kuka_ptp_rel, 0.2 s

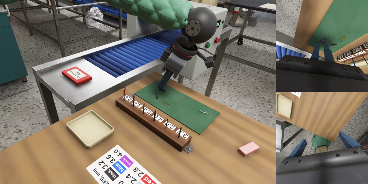R joints 111 49 -88 120 -69 99 -107, 620 -168 214, 0 0 -100, 0 -100 0, 110. L joints 103 24 -114 59 114 -100 -167, 954 223 32, -32 11 -94, -32 -95 0, 16. Torso joints 503. Camera 899 -299 365, -4 81 -58, 100 8 4

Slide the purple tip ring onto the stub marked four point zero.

L: PTP_REL {A1 -0.31, A2 0.03, A3 0.03, A4 0.25, A5 -0.49, A6 0.18, A7 -0.78}
